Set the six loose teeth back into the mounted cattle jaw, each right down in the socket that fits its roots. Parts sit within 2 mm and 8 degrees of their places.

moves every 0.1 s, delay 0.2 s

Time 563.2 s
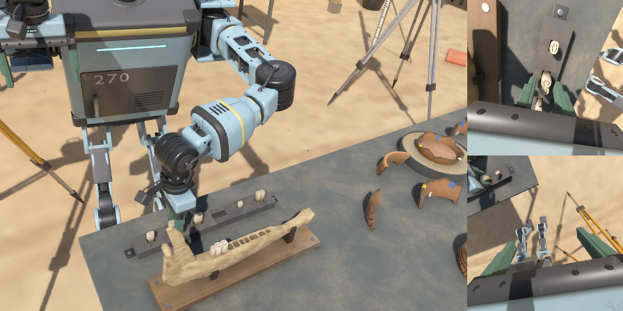C539 R413605429500600500408500461110e343577415 L484681406500600500448500585032e536611461

hold
L500500500500500500468
L500500500
hold
hold
L500499500
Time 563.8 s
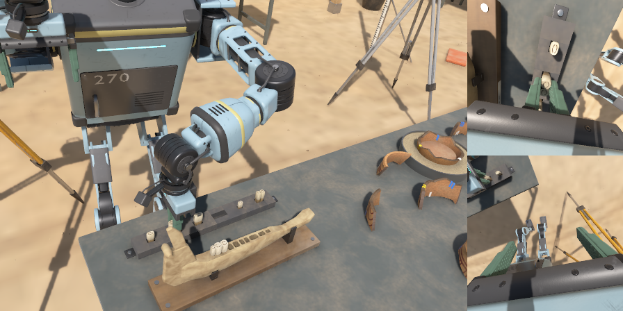C539 R413605429500600500408500461110e343577415 L484681406500600500448500585016e536611461

L500493500
L501484500
L504469498
L508457496
L518454493e508475505
L528457489e510477507
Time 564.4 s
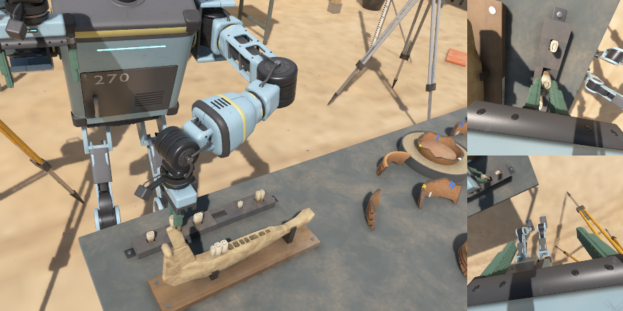C539 R413605429500600500408500461110e343577415 L485674406500600500448500585016e537608461

L536464483e509483507
L541472479e506487505
L544482474
L543491471
L537506470
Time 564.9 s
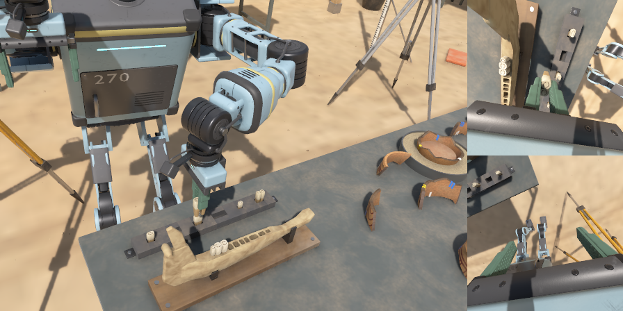C539 R413605429500600500408500461110e343577415 L501653399500600500448500585016e541597465

L528519473
L516524483
L505519492
L500511498
hold
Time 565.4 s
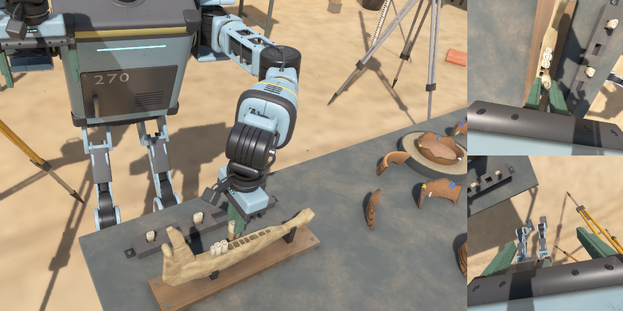C539 R413605428500600500408500461110e343577415 L518656387500600500448500585016e537602461

hold
hold
L500503500
L499505500
L499510500
L500514500
